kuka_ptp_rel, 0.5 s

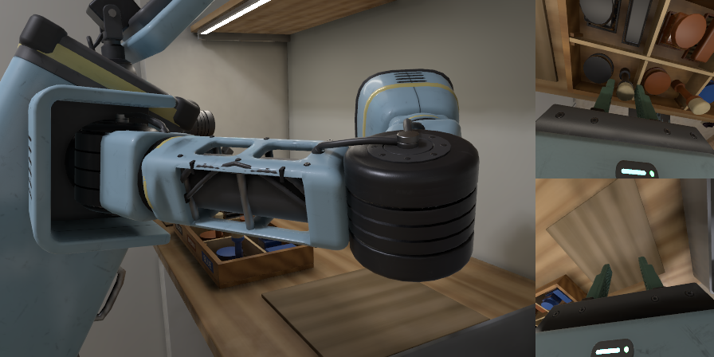R joints 114 68 -69 118 94 -104 71, 441 -341 140, 0 0 -100, -35 -94 0, 48. L joints 128 53 -95 138 -85 88 77, 354 199 89, -1 0 -100, -12 -99 0, 36. Torso joints 350. Base. Camera -32 -761 358, 51 84 -19, 85 -53 -4

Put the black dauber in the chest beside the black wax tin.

L: PTP_REL {A1 1.16, A2 -0.02, A3 1.29, A4 -0.18, A5 2.11, A6 0.99, A7 -0.12}
L: GRIP(69.6)
